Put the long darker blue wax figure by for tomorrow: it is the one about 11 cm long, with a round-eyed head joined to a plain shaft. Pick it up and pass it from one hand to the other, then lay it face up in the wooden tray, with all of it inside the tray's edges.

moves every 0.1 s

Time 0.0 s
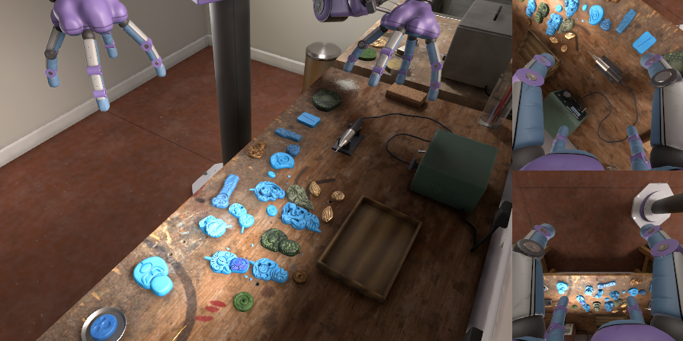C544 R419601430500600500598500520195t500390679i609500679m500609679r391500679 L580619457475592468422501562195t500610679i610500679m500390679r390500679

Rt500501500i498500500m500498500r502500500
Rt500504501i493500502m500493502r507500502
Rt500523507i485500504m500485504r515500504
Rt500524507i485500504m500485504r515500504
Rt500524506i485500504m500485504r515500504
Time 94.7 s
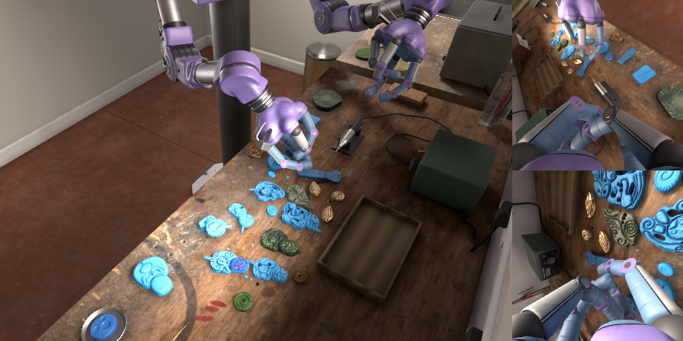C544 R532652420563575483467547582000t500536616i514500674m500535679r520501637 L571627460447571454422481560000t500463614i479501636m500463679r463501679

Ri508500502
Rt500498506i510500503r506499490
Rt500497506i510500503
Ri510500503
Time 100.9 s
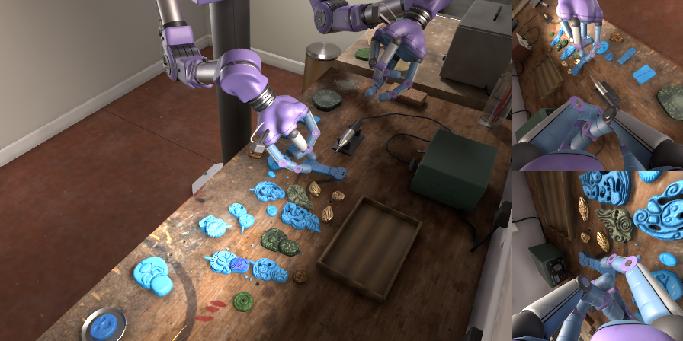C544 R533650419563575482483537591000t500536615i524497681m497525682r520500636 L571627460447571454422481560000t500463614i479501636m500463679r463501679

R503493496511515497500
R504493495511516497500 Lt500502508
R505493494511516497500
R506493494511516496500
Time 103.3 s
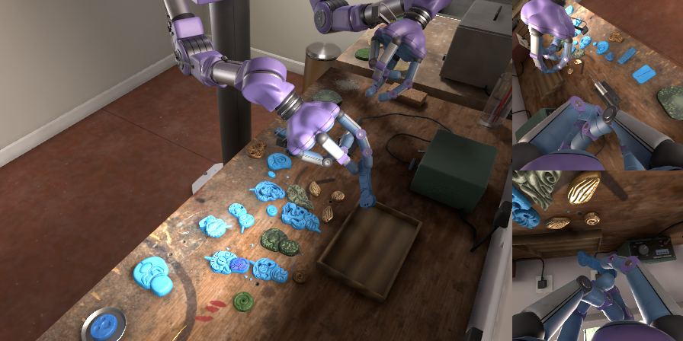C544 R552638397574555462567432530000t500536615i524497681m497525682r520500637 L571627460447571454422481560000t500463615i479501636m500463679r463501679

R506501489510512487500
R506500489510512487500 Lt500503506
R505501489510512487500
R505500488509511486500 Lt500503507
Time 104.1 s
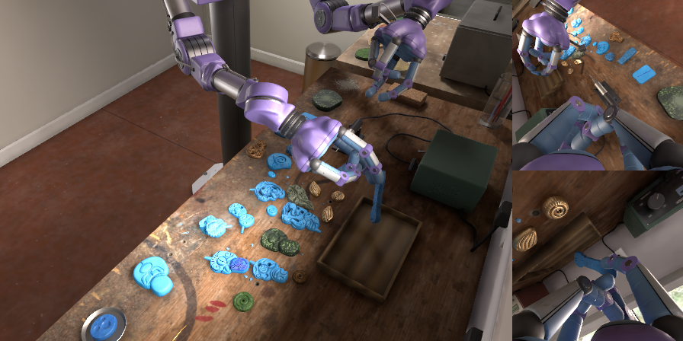C544 R556639387579538452538408488000t500536614i524497681m497525682r520500637 L571627460447571454422481560000t500463615i479501636m500463679r463501679

R504502490510509486500
R503501491510509486500 Lt500502507
R504502492511508486500 Lt500503506
R503502492511508487500
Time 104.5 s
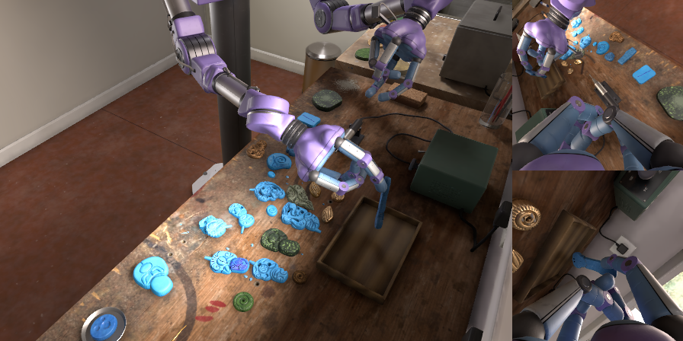C544 R558639383580530448516406470000t500536615i524497681m497525682r520500636 L571626460447571454422481560000t500463614i479501636m500463679r463501679

R503503492511508487500 Lt500503507
R503504494511508487500
R503505495511507487500 Lt500502508
R503505496512507487500
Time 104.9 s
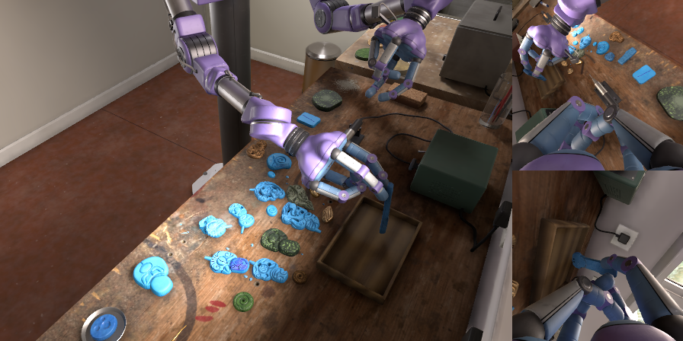C544 R559640380579525444495411454000t500536614i524497681m497525682r520500637 L571627460447571454422481560000t500463615i479501636m500463679r463501679

R503504496512506487500
R503504497512506488500
R503503499511506489500 Lt500503506
R502502500511506490500
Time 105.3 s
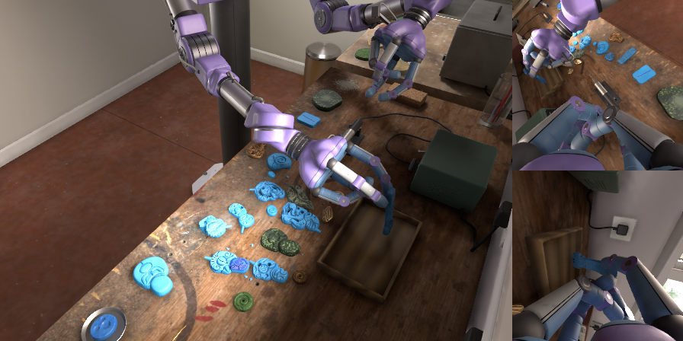C544 R560642379578521441476423441000t500536615i524497681m497525682r520500636 L571627460447571454422481560000t500463614i479501636m500463679r463501679

R502501500509505492500
R501500500507503494500
R501500501504502496500 Lt500502508
hold
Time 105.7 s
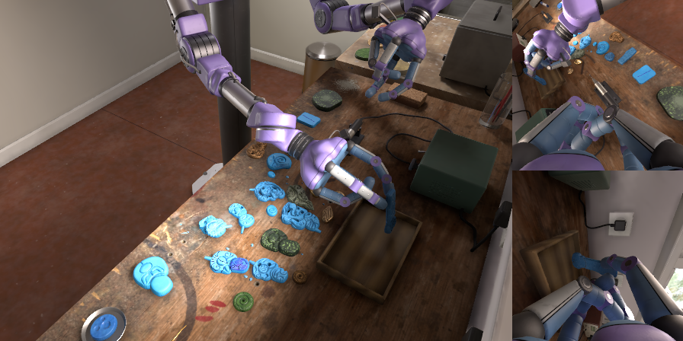C544 R561642379577520439467431435000t500536614i524497681m497525682r520500637 L571626460447571454422481560000t500463615i479501636m500463679r463501679

hold
hold
R503501498
R506501495 Lt500503506
R510501492 Lt500503506
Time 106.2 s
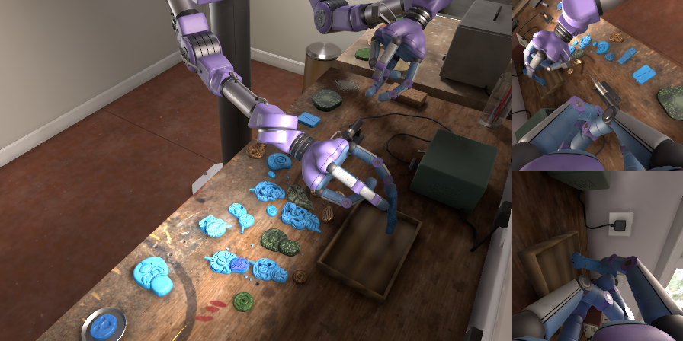C544 R562642378577520439467431436000t500536615i524497681m497525682r520500636 L571627460447571454422481560000t500463615i479501636m500463679r463501679

R512501491499500499500
R513503491
R512504492 Lt500502508
R510503493500499499500
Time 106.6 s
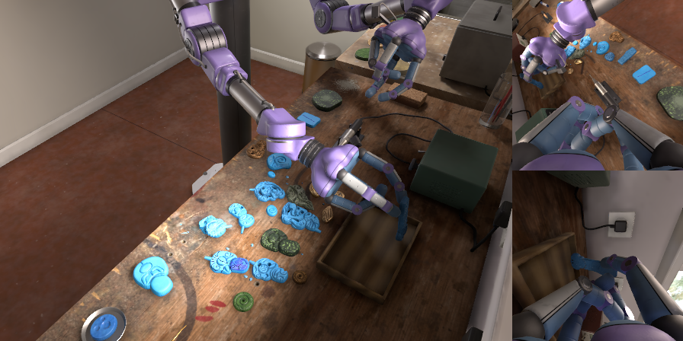C544 R567643374577519439466431436000t500536614i524497681m497525682r520500637 L571627460447571454422481560000t500463615i479501636m500463679r463501679

R507503495499499499500
R503504497 Lt500503506
R501504499
R500503500 Lt500503506
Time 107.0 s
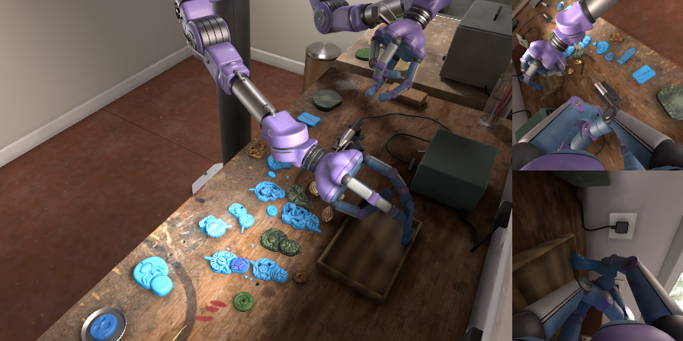C544 R569645373578517439466430437000t500536615i524497681m497525682r520500637 L571627460447571454422481560000t500463615i479501636m500463679r463501679

R500503500 Lt500503506
R498503501
R496502503
R494502504 Lt500502508
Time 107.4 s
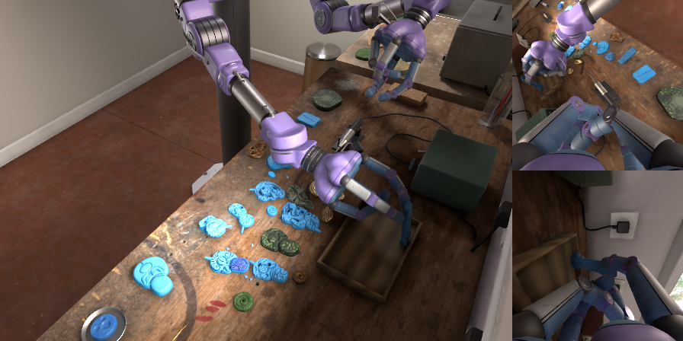C544 R568646374578518439466430437000t500536614i524497681m497525682r520500637 L571627460447571454422481560000t500464614i479501636m500463679r463501679

R494502505
R493503505
R493504505
R494503504
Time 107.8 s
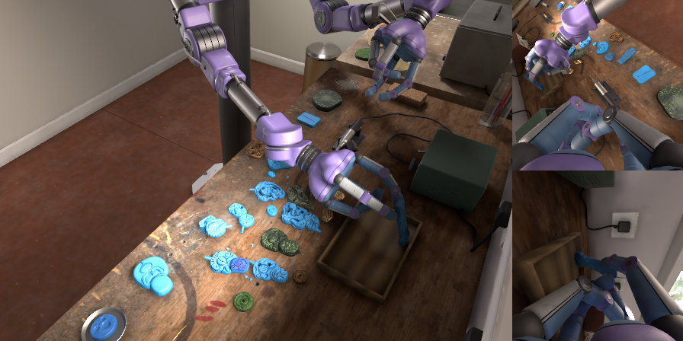C544 R565647376578518439466430437000t500536615i524497681m497526682r520500637 L571626460447571454422481560000t500463615i479501636m500463679r463501679

R495503504 Lt500503506
Lt500503506
hold
hold
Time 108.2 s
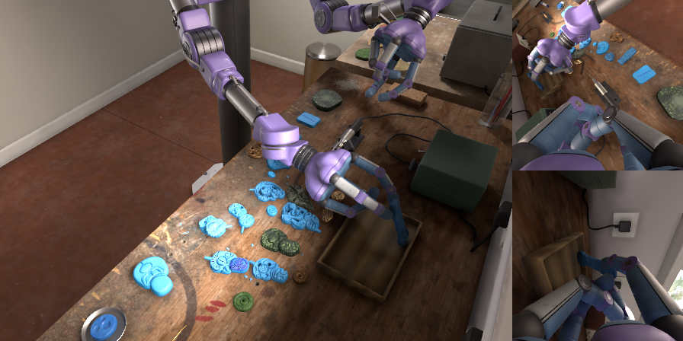C544 R564647377578518439466430437000t500536615i524498681m497526682r520500636 L571626460447571454422481560000t500463614i479501636m500463679r463501679

Lt500502508
hold
Rt500498506i506505500m505506500
Ri506507500m508506500 Lt500503506
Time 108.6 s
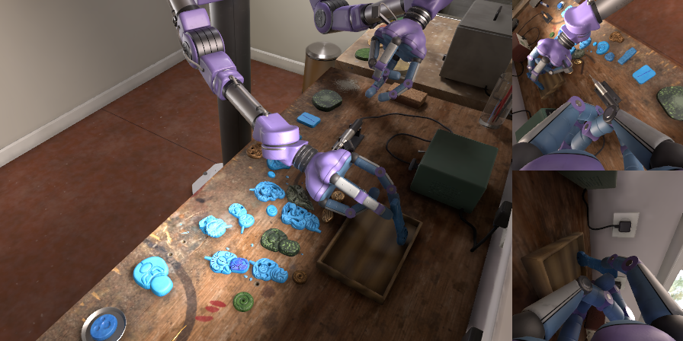C544 R564647377578518439466430437000t500536614i526499681m499528682r520500637 L571627460447571454422481560000t500463616i479501636m500463679r463501679

Rt500498507i506508500m510506500
Ri505506499m508505499 Lt500503506
Rt500498507i500502498m503500498 Lt500503506
Ri494498497m500497498
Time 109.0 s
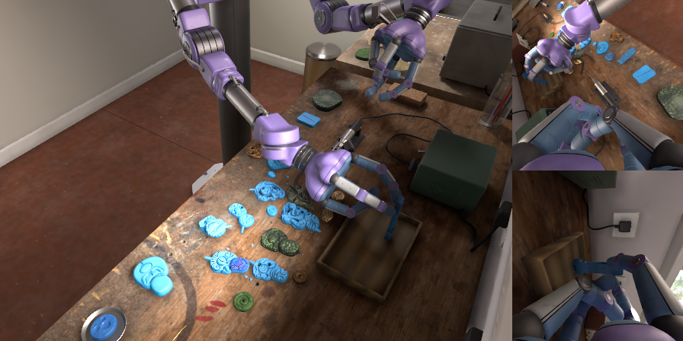C544 R564647377578518439466430437000t500536616i532504680m506535682r520500636 L571627460447571454422481560000t500463614i479501636m500463679r463501679

hold
Lt500502508
hold
hold
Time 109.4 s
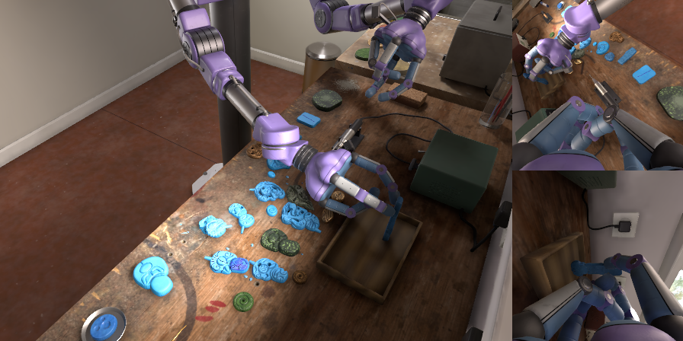C544 R564647377578517439466430437000t500537615i528501679m505534681r520500637 L571627460447571454422481560000t500463616i479501636m500463679r463501679

R498500502500501500500
R495500504
R493501505501501500500 Lt500503506
R492501506 Lt500503506
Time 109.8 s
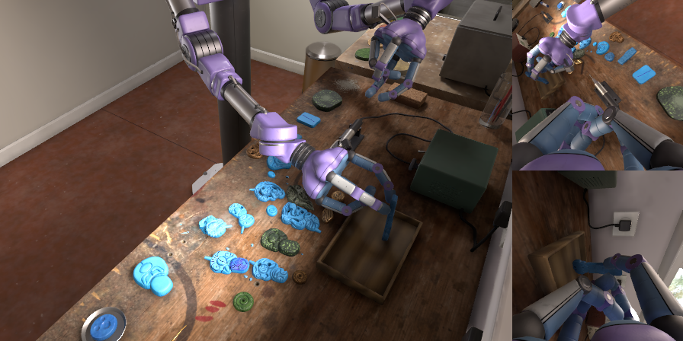C544 R562647378577518439465431437000t500537616i528501679m505534682r520500636 L571627460447571454422481560000t500463614i479501636m500463679r463501679

R491502507502500500500
R490503508502501500500
R490503508502502500500 Lt500502508
R492503508502502500500
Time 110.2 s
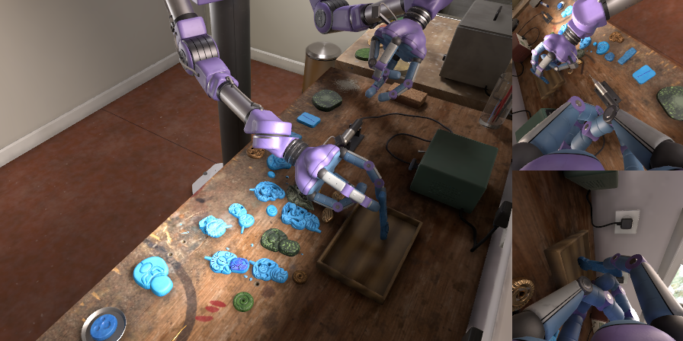C544 R558649381576520438464433435000t500537614i527500679m505534682r520500637 L571626460447571454422481560000t500463615i479501636m500463679r463501679

R493503507502501499500
R495503505502501499500 Lt500503506
R497502502
R499500501501501500500 Lt500503506
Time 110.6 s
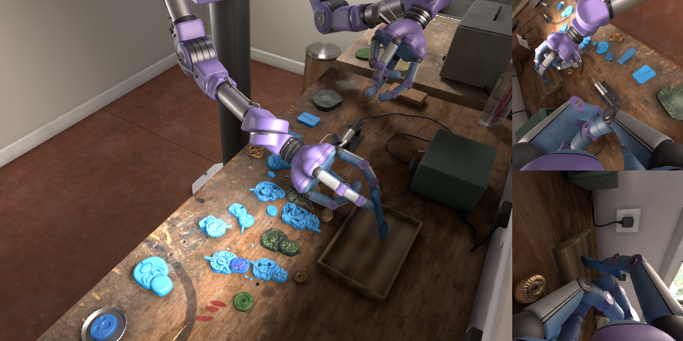C544 R556650383575521437463434434000t500537615i527500679m505534682r520500636 L571627460447571454422481560000t500463615i479501636m500463679r463501679

R500500500 Lt500503506
hold
Lt500503507
R499501501501500500500
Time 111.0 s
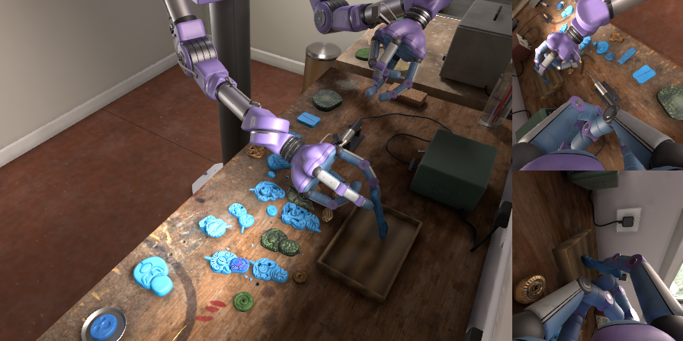C544 R556650383575521437463435434000t500537614i527500679m505534682r520500637 L571626460447571454422481560000t500464614i479501636m500463679r463501679

R498502502502499500500
R497503503504500500500 Lt500502507
R496503504506500500500t500497506i499498500
R496504504507501501500
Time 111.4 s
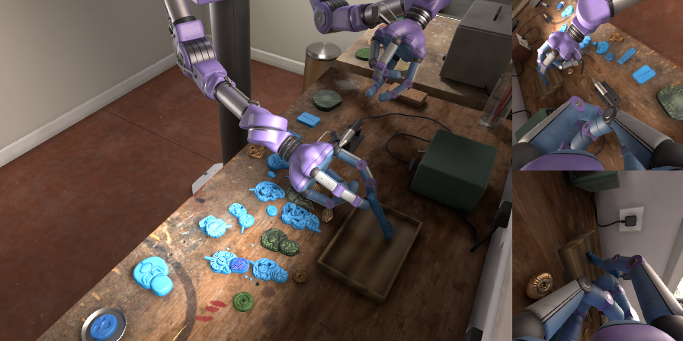C544 R555651385575525439463439430000t500536615i526501678m505531681r520500636 L571627460447571454422481560000t500463614i479501636m500463679r463501679

R497503502505501502500t500498507
Lt500503506
Rt500498507 Lt500503506
R500500500r505500490 Lt500503507
hold
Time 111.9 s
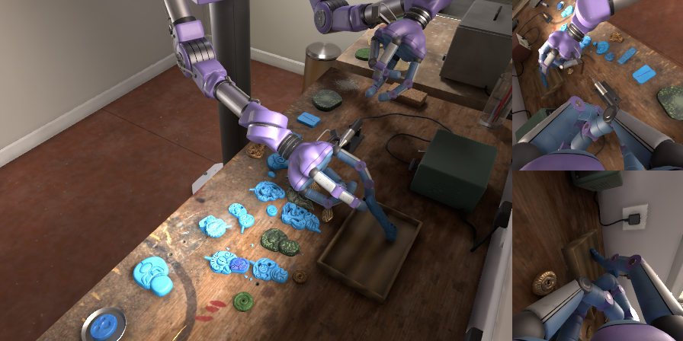C544 R554652385574529439463441428000t500537615i525500678m505531681r520500637 L571627460447571454422481560000t500463614i479501636m500463679r463501679

Rt500497506r505500490
R502500499501501499500t500497506
R503500498503501499500
R506500497503501499500
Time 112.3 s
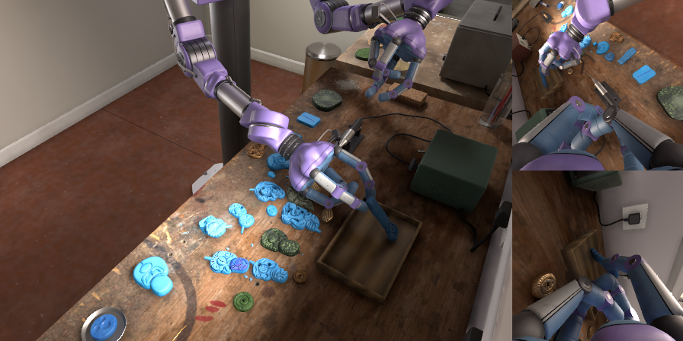C544 R555652385574529439462443427000t500536614i525500678m505531681r520500637 L571626460447571454422481560000t500463614i479501636m500463679r463501679

R507501495t500498507 Lt500502507
R508502495502500500500t500498507 Lt500503506
R508501494
R508501494502501501500 Lt500503507
